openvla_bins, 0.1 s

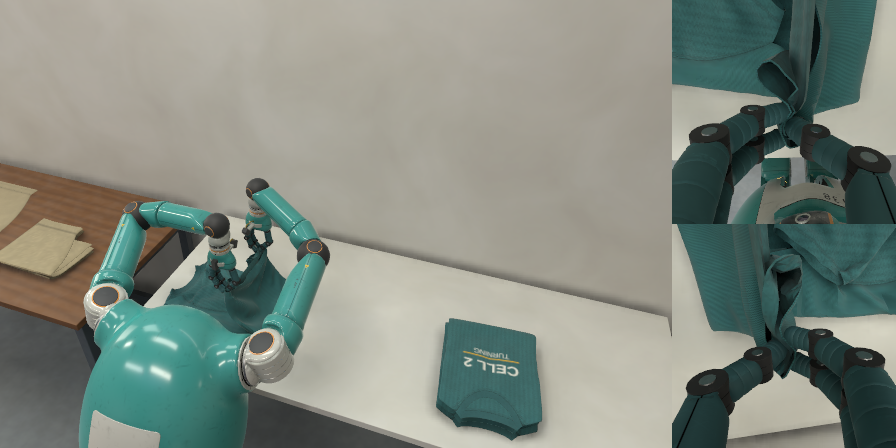R -255 78 1777, -7 78 62, -91 -31 29, 0, tips 0 -6 146, 12 8 147, -12 10 147. L -337 191 1626, -1 80 60, 91 25 -31, 0, tips 0 10 145, 12 -4 147, -12 -4 146. Base. Camera 1319, 2 -80 -60

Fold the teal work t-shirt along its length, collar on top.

128 128 128 128 128 128 0 128 128 128 128 128 128 128 128 128 128 128 128 128 128 128 0 128 128 128 128 128 128 128 128 128 128 135 128
